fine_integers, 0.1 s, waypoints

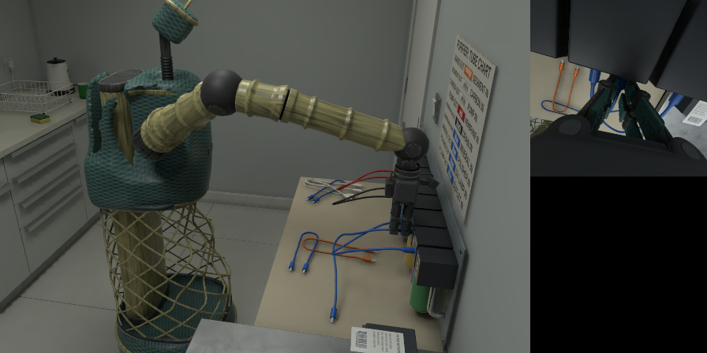R 865 -546 1046, 0 -1 -100, -4 -100 1, 13. Base. Camera 679 -1683 1688, -14 90 -41, 99 16 0
86466,-54592,104585,31332,-576,74,1289,0,0,0

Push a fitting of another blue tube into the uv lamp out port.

86301,-54592,104781,31325,-576,-7,0,1,0,-4
